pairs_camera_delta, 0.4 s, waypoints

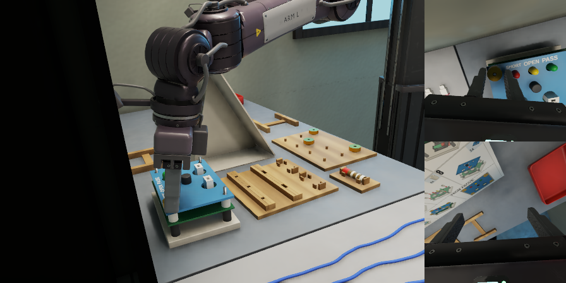R 25 -275 1023, 9 93 36, 10 -37 92, 110. L -60 84 476, -8 93 35, -5 -35 93, 31. Base. Camera 322, -9 -93 -36

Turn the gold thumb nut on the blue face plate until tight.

R: position x=+0 y=+0 z=+0 | L: position x=-1 y=+0 z=+1 rotation rx=-5.4 ry=-51.2 rz=-19.5
